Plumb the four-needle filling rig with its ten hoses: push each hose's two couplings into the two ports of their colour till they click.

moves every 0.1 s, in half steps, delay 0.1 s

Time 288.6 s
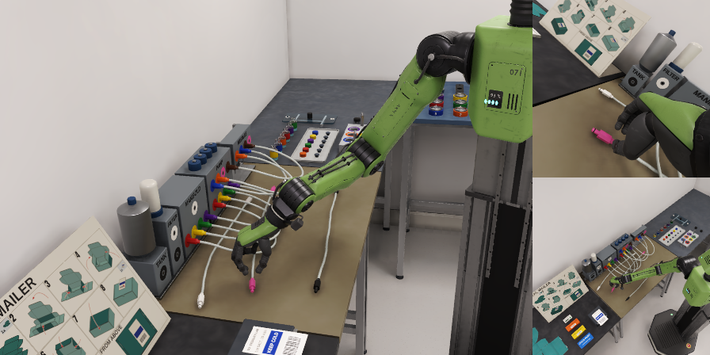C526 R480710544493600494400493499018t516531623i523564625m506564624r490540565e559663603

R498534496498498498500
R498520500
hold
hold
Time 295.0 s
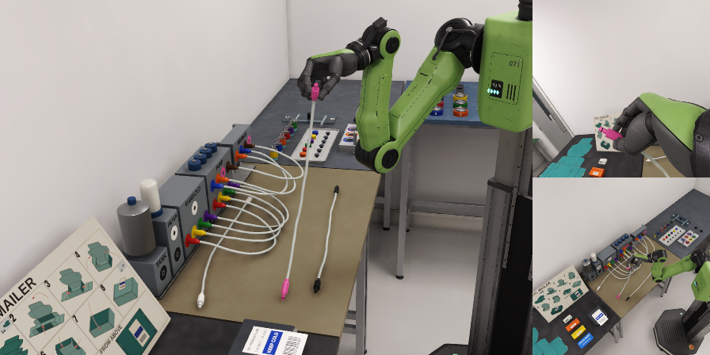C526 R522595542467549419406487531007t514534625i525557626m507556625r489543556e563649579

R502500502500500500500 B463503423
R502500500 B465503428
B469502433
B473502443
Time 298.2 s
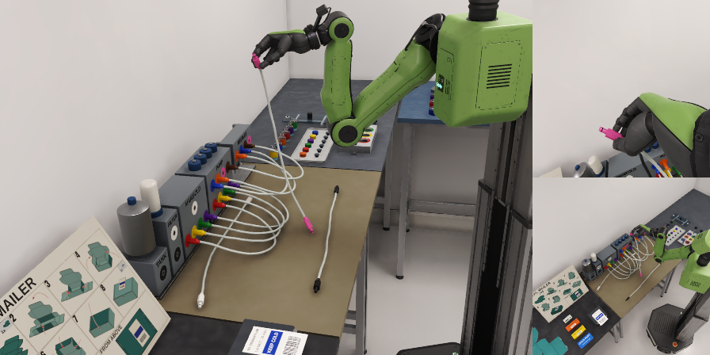C526 R492595607434548442429487569007t514534625i525557626m507556625r489543556e548649625

R498532582496528494500
R499540604497536492500
R496546614499540488500
R492548612499540486500
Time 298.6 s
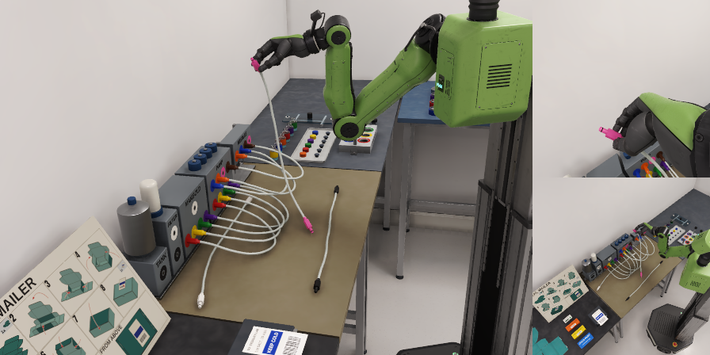C526 R491603626426551456445492583007t514534625i525557626m507556625r489543556e553651642

R487552607501538482500
R483558605501536478500
R477568601502534474500
R475576597500532472500
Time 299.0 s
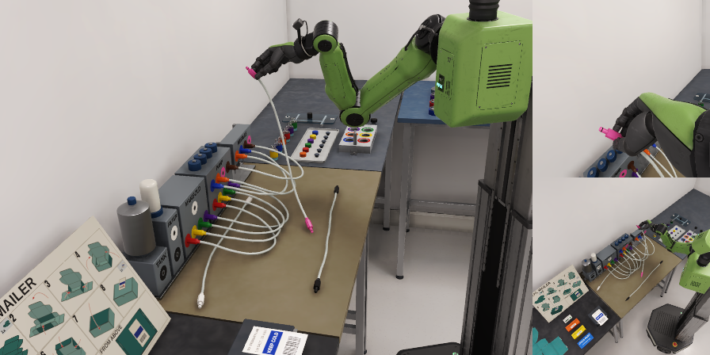C526 R488615649425562477469498595007t514534625i525557626m507556625r489543556e560649662

R478582589500528468500
R482588583500526464500
R489592579498524464500
R497594580498524464500
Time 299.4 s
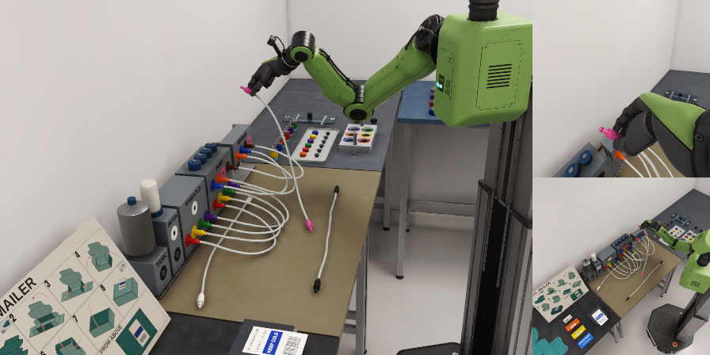C526 R484634668439579491489503599007t514534625i525557626m507556625r489543556e564647670

R507594581498524464500
R517594579498526464500
R525590578498526464500
R533588578498526466500
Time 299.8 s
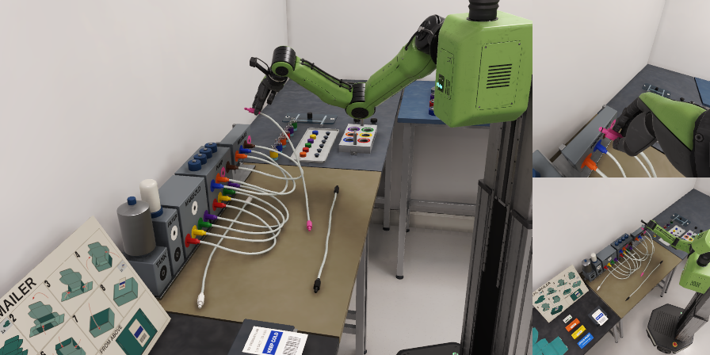C526 R486655685461592498509506599007t514534625i525557626m507556625r489543556e566646672

R543584575498524466500
R547576569498522468500
R541556553500518476500
R532538534499514484500
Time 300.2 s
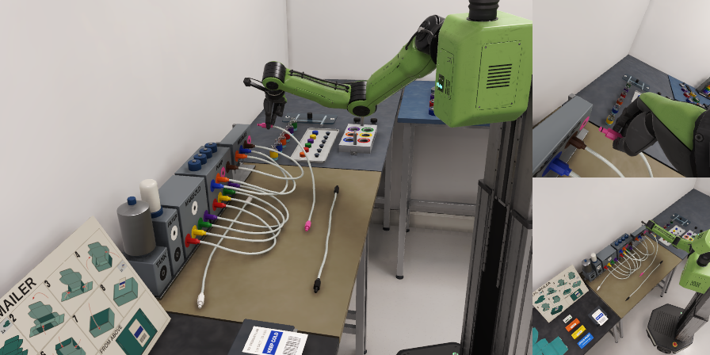C526 R496672701484599501527503596007t514534625i525557626m507556625r489543556e568645675

R519518517
hold
hold
R500500498500500500500
R498504500
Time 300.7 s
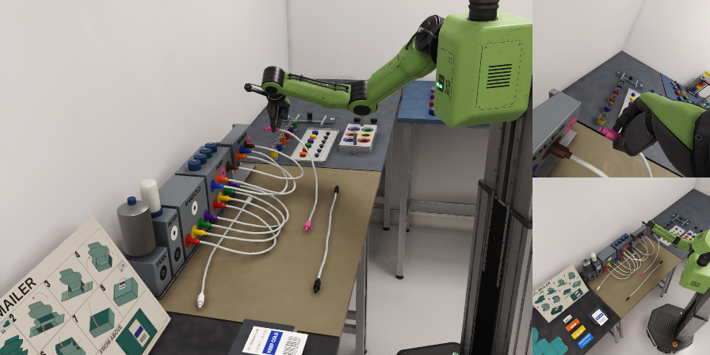C526 R499676704489599502531501595007t514534625i525557626m507556625r489543556e568645676

R483522507494502500500
R469542514490504499500
R461552515486506501500
R459550513486504501500
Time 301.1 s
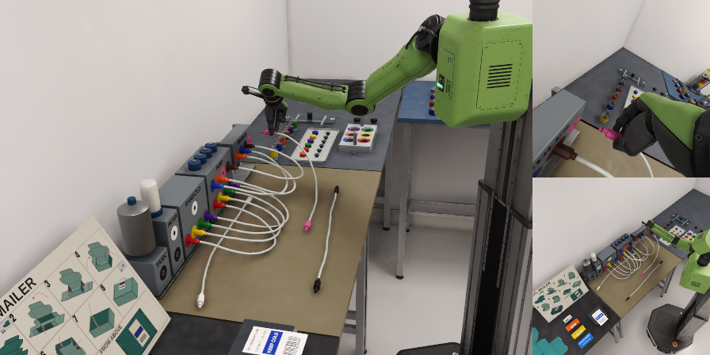C526 R496680706489599498533505594007t514534625i525557626m507556625r489543556e565644673

R461534511488502503500
R465516512490500503500
R471504510492500503500
R478500506494500502500
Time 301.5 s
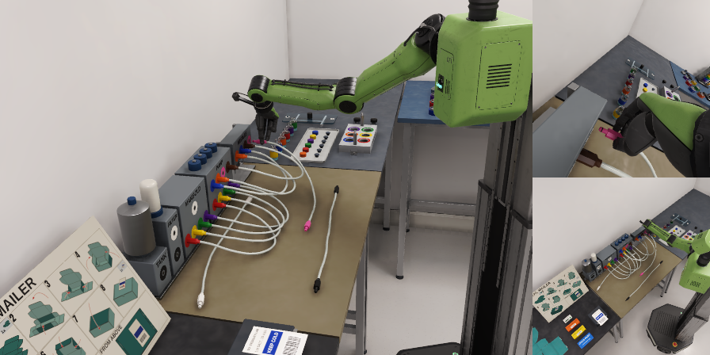C526 R487688708488599489535515593007t514534625i525557626m507556625r489543556e556640669

R488498503496500502500
hold
hold
hold
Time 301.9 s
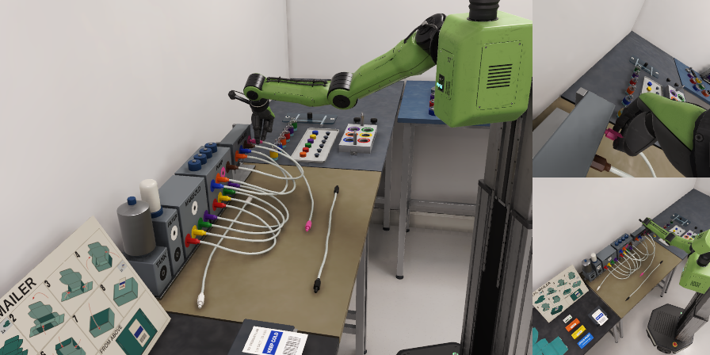C526 R485688709487598485535518592007t514534625i525557626m507556625r489543556e553636668

R490498501498500502500
R482494501496500504500
R482494501
hold
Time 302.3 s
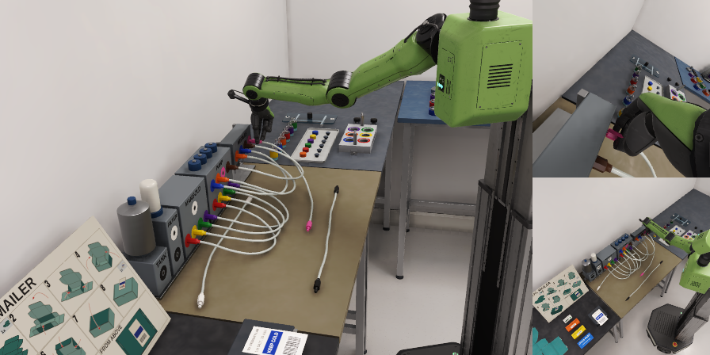C526 R484688709487598484535520592007t513534625i525557626m507556625r489543556e551635668

hold
hold
hold
R482496499500500506500t507540479i495479490m498481489r501500501
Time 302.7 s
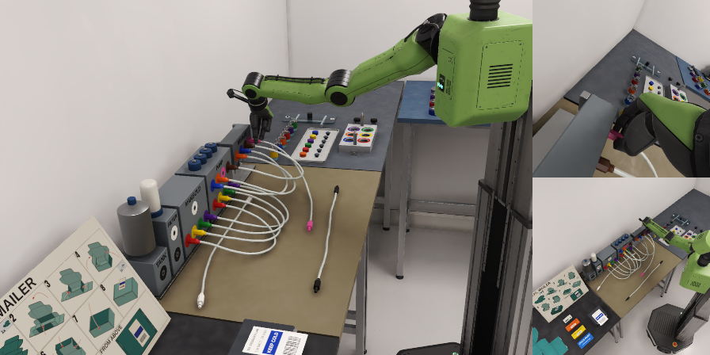C526 R483688709486598483535521591007t513534625i525557626m507556625r489543556e551634668

R472496498499498508500t510551466i493472485m497474484
R464494498497498512500t511551465i494470484m498474483
R458494499497498512500
Rr500500499
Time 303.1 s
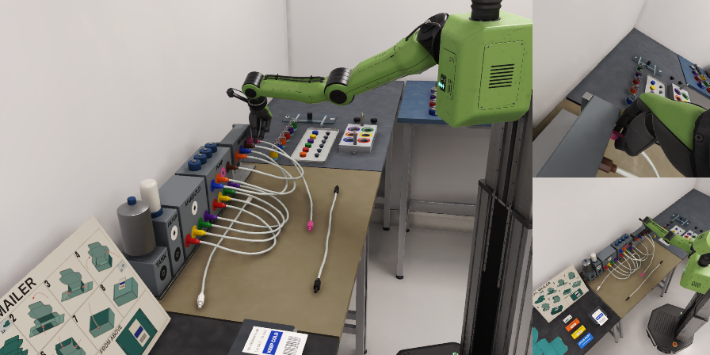C526 R482688709484597482535523591006t511536624i523558626m505556625r490543556e549632667

R466492494501496508500t512550466m498473483
R466494494
hold
Rt512550467i494470485
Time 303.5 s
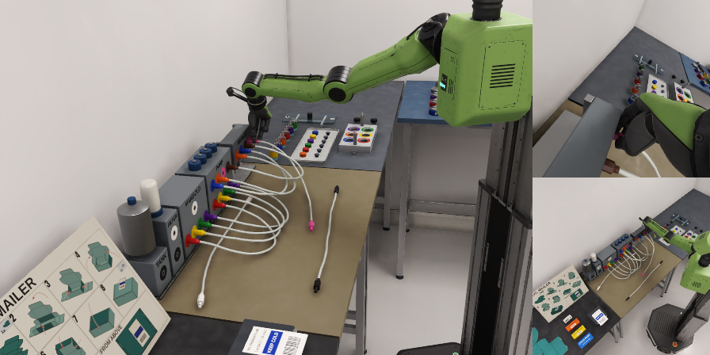C526 R481688710482597482535524591006t511536624i524558626m506557625r490543556e548631667

R474496496500496504500t509540478i496478489m499481488r500499502
R484496499500498500500t505512495i499495496m500497496r500499505
R494498500500498496500t504492501i502507499m501509500r500499507
R502498502500500496500t504488501i503508499m501510500r500500507
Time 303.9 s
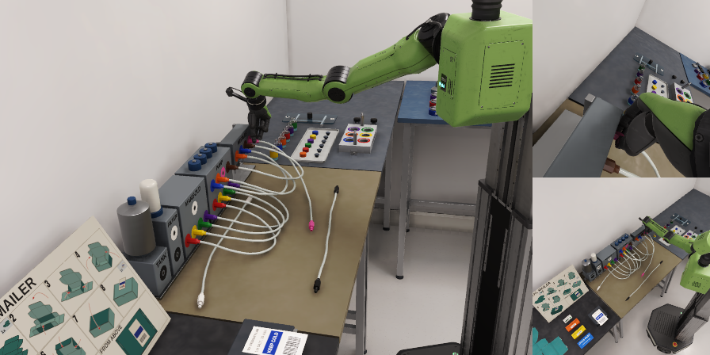C526 R481688709483597481535524591007t511537623i521560626m505559625r490542558e548631667

R504498504500500498500t504487501i501507500m501509501r500499505
R506500504t501494500i500503500r500499503
R504500504t500499500m500500501
R504496502500500500500i500499500m500498500
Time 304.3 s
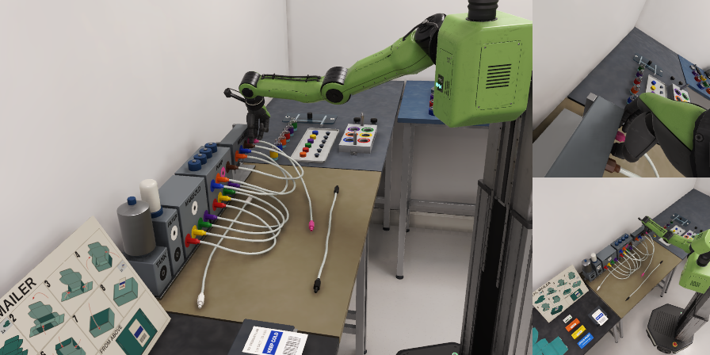C526 R481688710486597481535523591029t516525624i524568625m506569625r490541565e548631667

R506478504502500498500
R512458505502500496500
R524442498507498492500
R535438484509494489500
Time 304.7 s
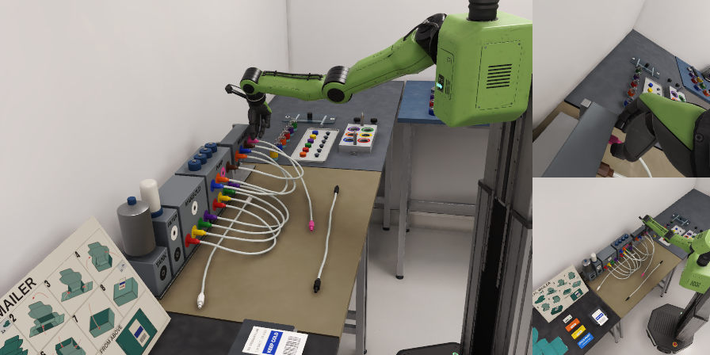C526 R482683711487598483535521591027t515526624i524567625m506567625r490541566e550631669

R527460454509476491500
R513490425507456490500
R506512406505446492500
R507516402502444494500
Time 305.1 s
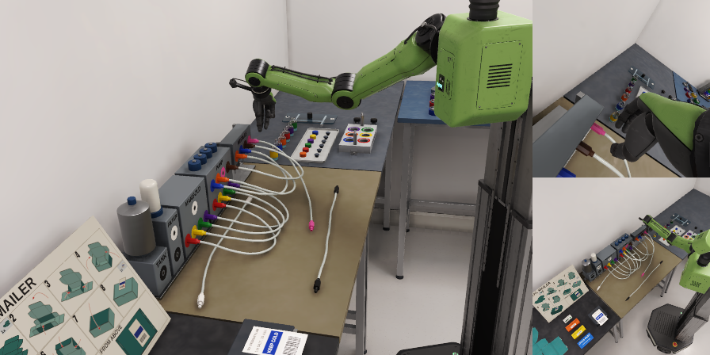C526 R488675703496599487520513597027t515526624i524567625m506567625r490541566e557639670

R513518401500444494500
R521518399500444496500
R529518398500446496500
R535520398500446496500
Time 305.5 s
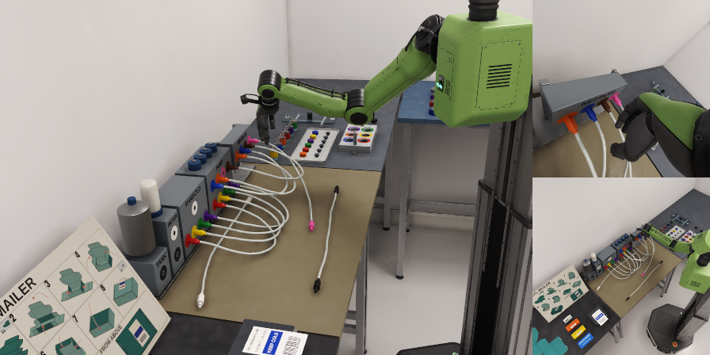C526 R492679682505599490480511597027t515526624i524567625m506567625r490541566e566651666

R537522402500444498500
R541528405498444498500
R545532405498446500500
R544534407498446500500
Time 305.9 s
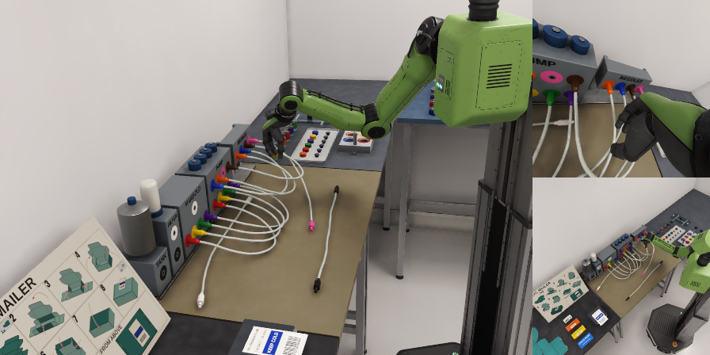C526 R500683662510599493443511581027t515526624i524567625m506567625r490541566e577661661

R544538409498444502500
R546542409496444506500
R546544409495446508500
R548542409495446512500
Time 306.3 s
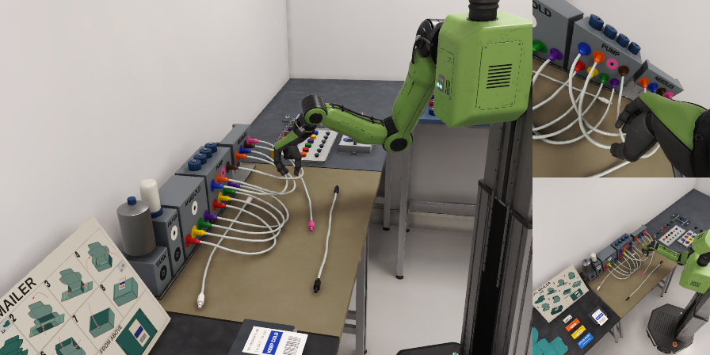C526 R510691643510599496415510552027t515526624i524567625m506567625r490541566e592669653

R550540409497448516500
R552534411497450518500
R547524425499458518500
R538514444499470516500
